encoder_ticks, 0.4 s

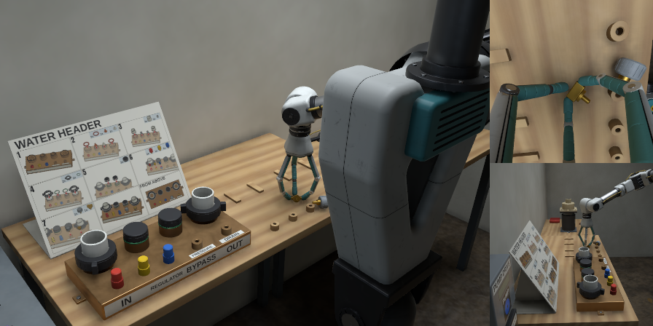R joints 59 54 -83 81 74 -69 -115, 574 -433 11, 0 0 -100, -80 60 0, 23, tips 0 -12 196, 21 7 198, -19 5 198. Torso joints 498. Base. Camera -284 510 787, 67 -58 -47, -65 -76 1
2716,2666,1104,2965,2893,1261,743,23,0,-12,196,21,7,198,-19,5,198,498,0,0,2048

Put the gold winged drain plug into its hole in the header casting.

2721,2677,1110,2983,2896,1255,753,8,0,-12,196,6,4,194,-4,2,194,498,0,0,2048
